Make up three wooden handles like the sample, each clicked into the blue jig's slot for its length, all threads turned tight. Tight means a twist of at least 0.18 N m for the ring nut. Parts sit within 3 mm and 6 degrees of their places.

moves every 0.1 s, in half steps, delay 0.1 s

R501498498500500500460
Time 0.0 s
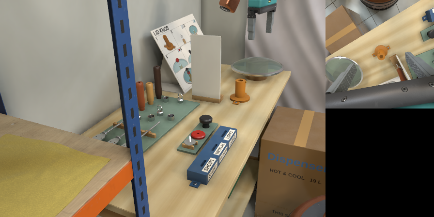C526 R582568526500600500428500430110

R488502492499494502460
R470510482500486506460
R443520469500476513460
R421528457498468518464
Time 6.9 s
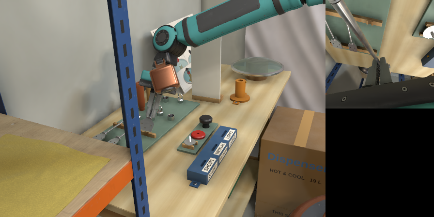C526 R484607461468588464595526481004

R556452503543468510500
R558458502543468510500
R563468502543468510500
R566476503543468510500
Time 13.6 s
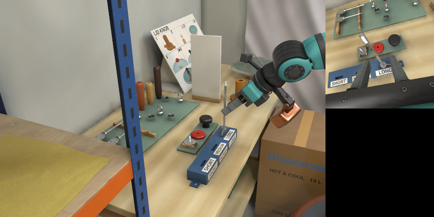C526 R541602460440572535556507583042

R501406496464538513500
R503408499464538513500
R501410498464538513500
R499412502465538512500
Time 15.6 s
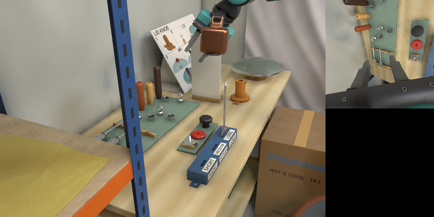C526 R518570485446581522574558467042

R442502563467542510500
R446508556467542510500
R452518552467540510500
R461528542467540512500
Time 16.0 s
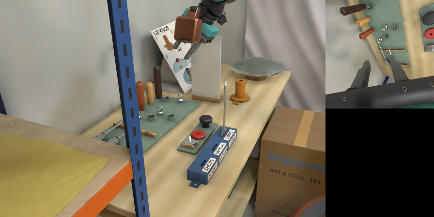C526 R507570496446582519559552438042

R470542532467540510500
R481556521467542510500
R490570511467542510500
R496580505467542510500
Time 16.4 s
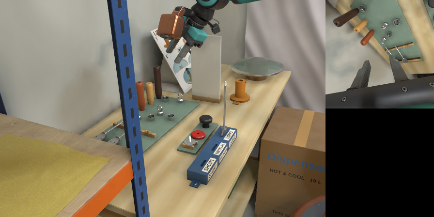C526 R502577501446583516541542419042

R500584500467540510500
R501588498467540510500
R501588498467540510500
R501588498467542510500
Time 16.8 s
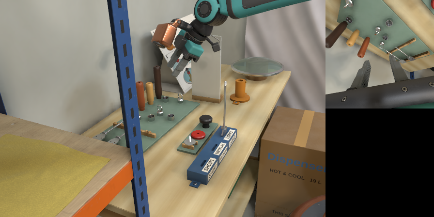C526 R502590501445582513519528406042

R501588498467542510500
R501588496465542510500
R501592498468538508500
R498594499473532506500
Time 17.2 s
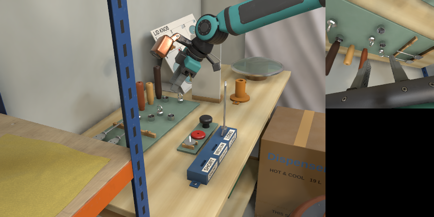C526 R502604501443581511497511401042

R496592501482522505500
R496568501
R496538499495506503500
hold
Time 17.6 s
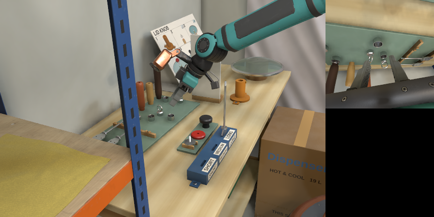C526 R501618501442581509485500401042

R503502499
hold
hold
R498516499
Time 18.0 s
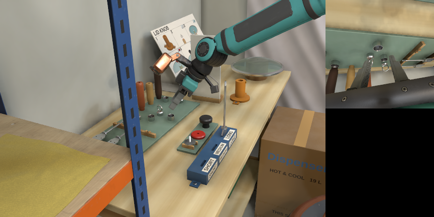C526 R501619501442581509484500401042

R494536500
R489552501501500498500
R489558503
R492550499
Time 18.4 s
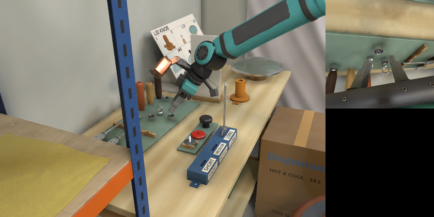C526 R499624501442581509484500401042

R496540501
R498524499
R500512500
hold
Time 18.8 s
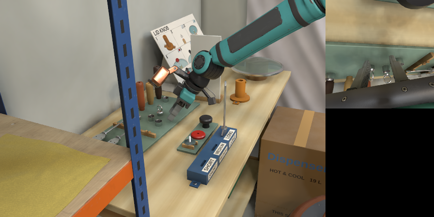C526 R498630501443581509484500401042

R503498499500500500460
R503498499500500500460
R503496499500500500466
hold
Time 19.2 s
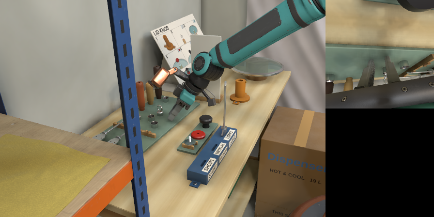C526 R498631501443581509484500401013

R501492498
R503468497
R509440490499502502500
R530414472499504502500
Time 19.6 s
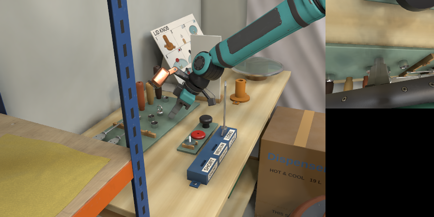C526 R498629501443582509484500401000

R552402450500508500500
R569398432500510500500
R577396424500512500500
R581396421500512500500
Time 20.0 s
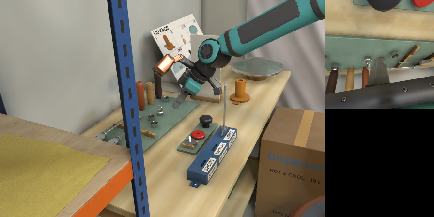C526 R506615494443581511480500402000

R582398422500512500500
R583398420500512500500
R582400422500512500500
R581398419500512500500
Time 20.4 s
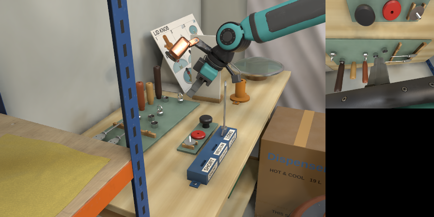C526 R516601484443581515475500403000

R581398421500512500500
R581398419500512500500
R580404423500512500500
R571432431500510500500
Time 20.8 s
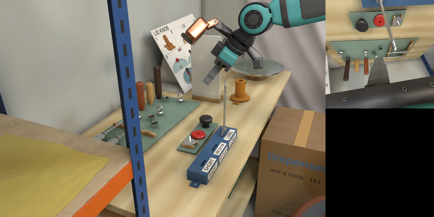C526 R529586472444581519468500405000

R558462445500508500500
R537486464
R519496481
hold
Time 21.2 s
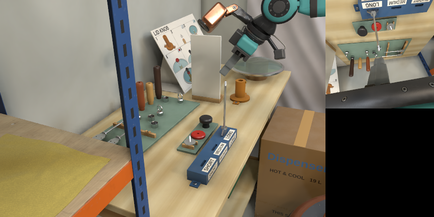C526 R539578462445581522464500407000

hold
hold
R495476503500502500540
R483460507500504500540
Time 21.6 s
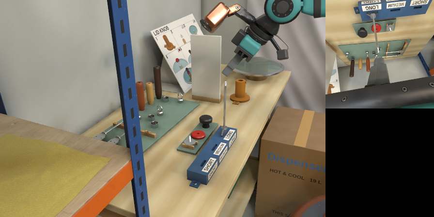C526 R539577462445581522463500407001

R456480519500510500540
R428520533500514500500
R405558545500520500500
R395578552500522500500
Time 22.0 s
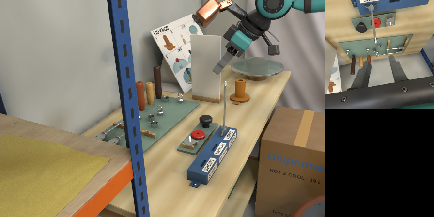C526 R530577466447581525457500409041

R392584553500522500500
R392584553502522501500
R392584553501522503500
R393584551501522503500
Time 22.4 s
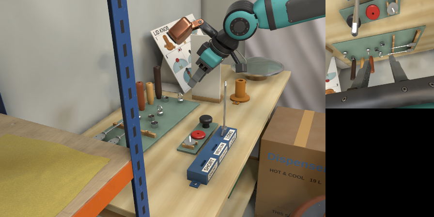C526 R516589473450581530448500414041

R395584552501522503500
R395586552500522500500
R395586552500522500500
R400588549502522501500
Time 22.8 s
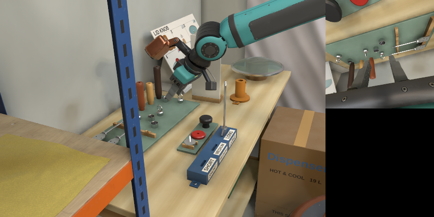C526 R497604482454581537437500422041

R419588541502516501500
R444584530501512503500
R468558519
hold
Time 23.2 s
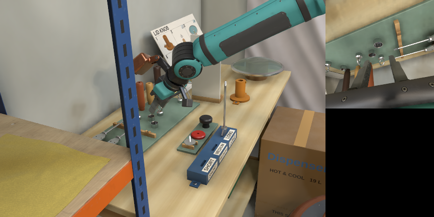C526 R487616487457581540432500427041

hold
R502502501500500500500
hold
hold
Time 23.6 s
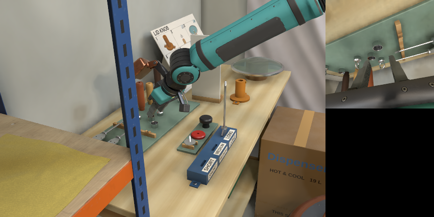C526 R485619488457581541431500427041

hold
R502496501
R501506503
R498524506
R496544507
R493554508
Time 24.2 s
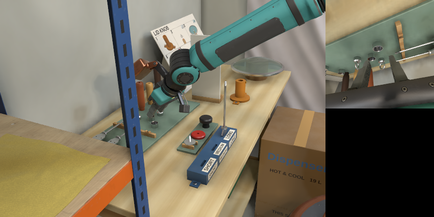C526 R485621489457581541431500427041

R496554507
R496546505
R499532504
hold
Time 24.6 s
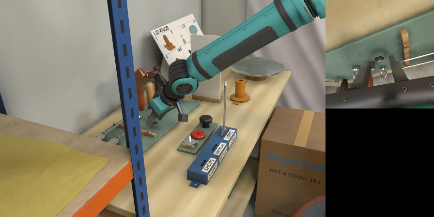C526 R484629490457581541431500427041

hold
hold
R503498499500500500460
hold
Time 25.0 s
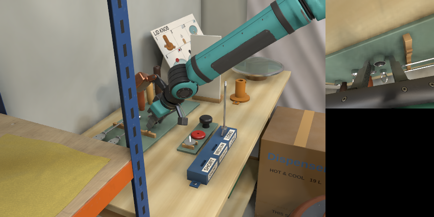C526 R484631490457581541431500427041

hold
hold
R504480499
R509452497500498500500
R528422486500494500500
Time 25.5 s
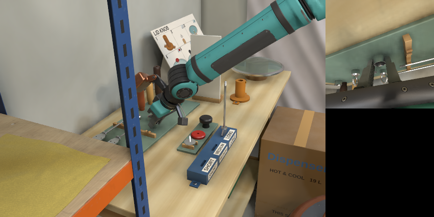C526 R484630490457581541431500427025

R557404472500488500500
R583396458500484500500
R601396449499480502500
R607398444500480500500
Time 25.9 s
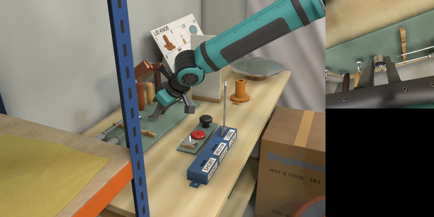C526 R492616486455581538436500424025

R609400443500478500500
R609400443500478500500
R611400444500478500500
R611398444500478500500
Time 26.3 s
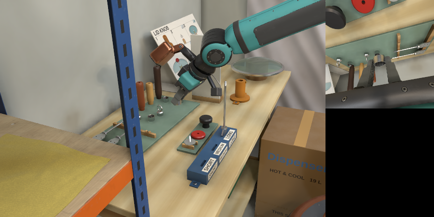C526 R508601477451581533445500417025

R609398443498478499500
R609400443498480499500
R609400443498480499500
R602416447500480500500
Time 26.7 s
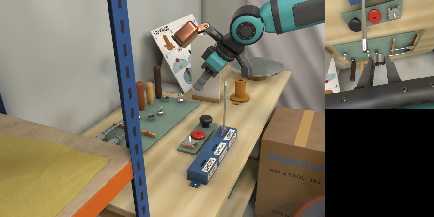C526 R525586469447581527454500411025

R587446453500482500500
R564476466
R538494479
R518498491500496500500
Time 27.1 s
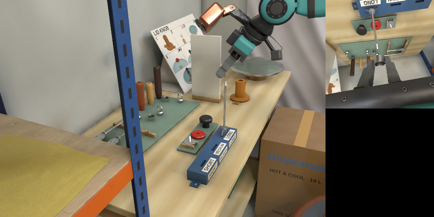C526 R537578463445580523462500408025

hold
hold
hold
hold
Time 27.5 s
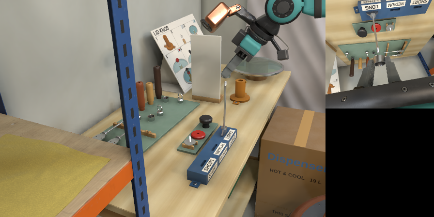C526 R539578462445581522464500407025

R501510498
R498520499498500499500
R498526499
R498526499
R501518498
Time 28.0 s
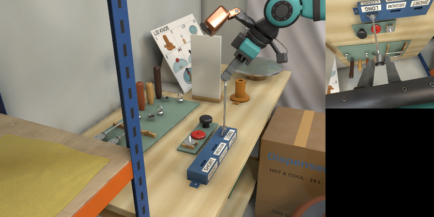C526 R539580462445581521464499407025

R503510499
hold
hold
hold
R501526498
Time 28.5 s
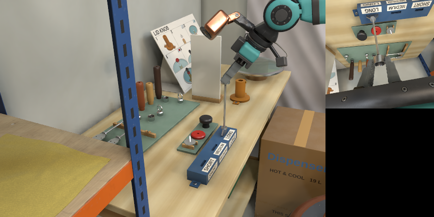C526 R539582462445581521464499407025

R501554498
R501586498
R501604498
R501612498
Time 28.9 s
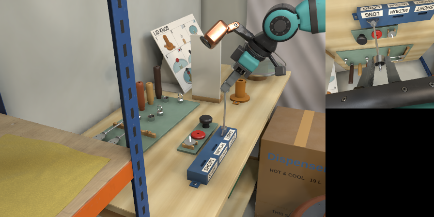C526 R539591462445581521464499407025

R503616499
R503614499
R503608499
R503588499
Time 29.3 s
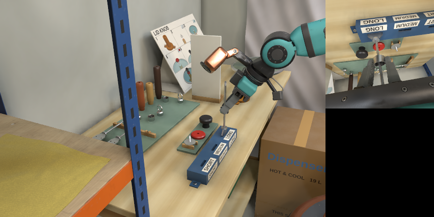C526 R539610462445581521464499407025

R503564499
R503538499
hold
hold
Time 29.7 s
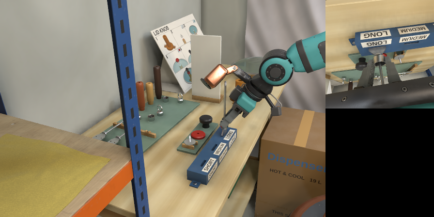C526 R539619462445581521464499407025

hold
hold
R501500498501500498517
hold
hold
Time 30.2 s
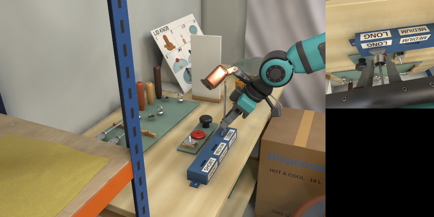C526 R539619462445581521464500407042

hold
R501480498
R500448500500502500500
R502408501500504500500
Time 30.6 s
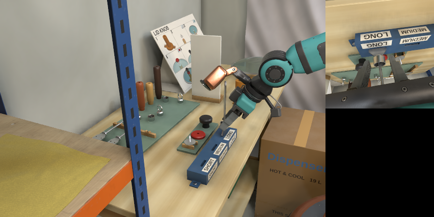C526 R539618462446581521464500407042

R502374501500506500500
R501354504500508500500
R496346513501510503500
R482356534501512503500
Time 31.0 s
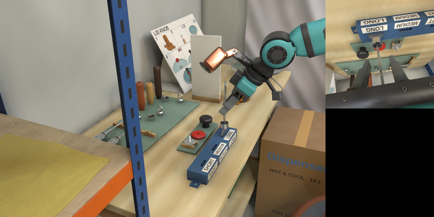C526 R539603462446581522461500408042

R466378565502514501500
R447410596500514500500
R436444620500514500500
R427470632500512500500
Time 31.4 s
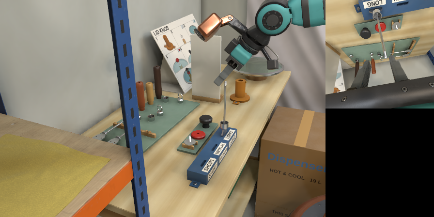C526 R535583469447581526455500411042

R426486638502512501500
R424494641502512501500
R426498642502512501500
R426498642502510501500
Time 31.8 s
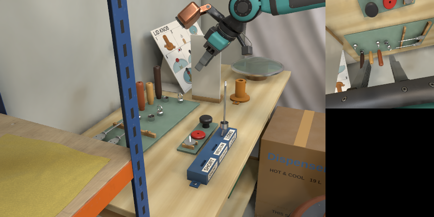C526 R523580490449581529450500414042

R426498642502510501500
R424498641502510501500
R425500640501512503500
R425500640501512503500
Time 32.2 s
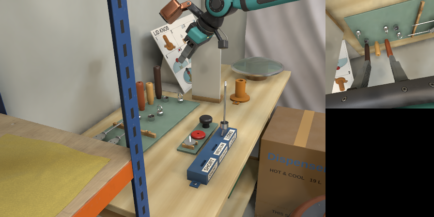C526 R511580512451581532445500416042

R427500640501512503500
R428510636504512501500
R434530626504512501500
R449554599502510501500
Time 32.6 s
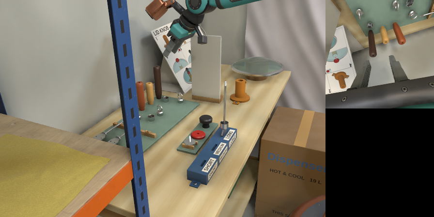C526 R498581535453581536439500420042

R467576561502508501500
R486574529
R497552510
hold
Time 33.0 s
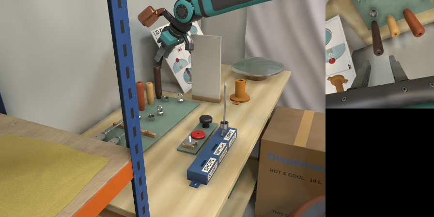C526 R493591546454580538436500423042

hold
hold
hold
hold
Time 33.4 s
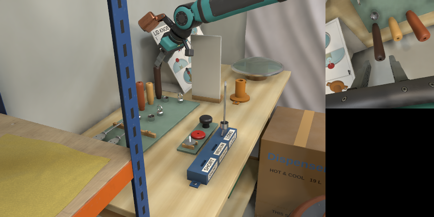C526 R493594546454580538436500423042

R494514506
R485530514
R476546522
R474550523
R477542520499500502500
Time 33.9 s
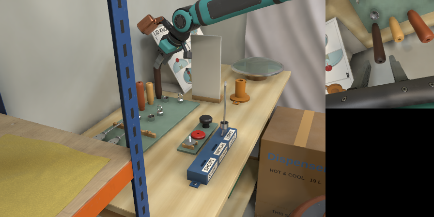C526 R490598548454580538436500423042

R482532515
R489520509
hold
R499502502
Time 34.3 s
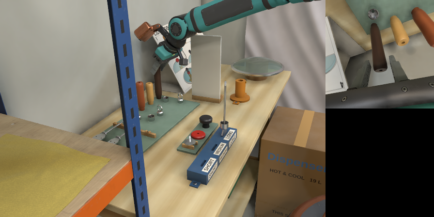C526 R487604550454580538436500423042

R500500500500500500460
R502498501500500500460
R502498501500500500471
hold
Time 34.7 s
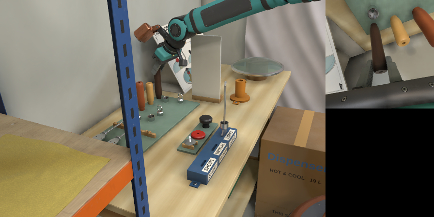C526 R487604551454580538436499423028

R503494499
R501472498
R503446499
R505422491
R514412477500498500500
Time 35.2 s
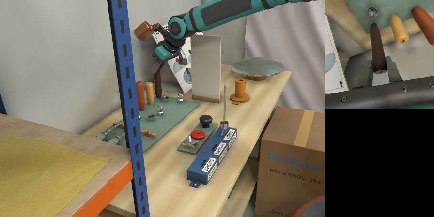C526 R487601551454580538436500423028

R529416449500494500500
R548422419500490500500
R561432396500488500500
R568434383500488500500
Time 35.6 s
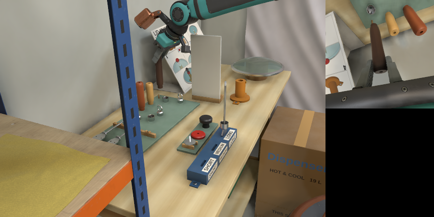C526 R490589545453580537438500422028

R569438379500488500500
R569438379500488500500
R571438380500488500500
R571438378500488500500
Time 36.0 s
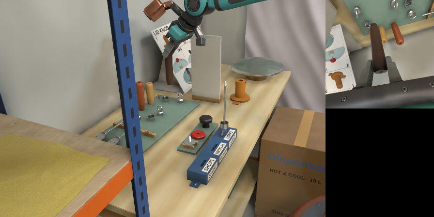C526 R502578525450580534443500418028

R571436378500488500500
R571436378498488499500
R571436378498488499500
R571438380498488499500
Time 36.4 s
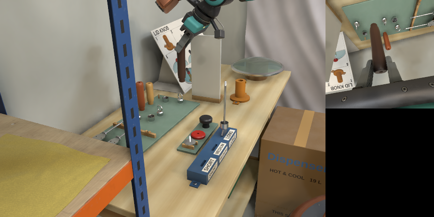C526 R513569506448580531449500414028

R571438378500486500500
R571438380500486500500
R571436378500486500500
R571436380498488499500
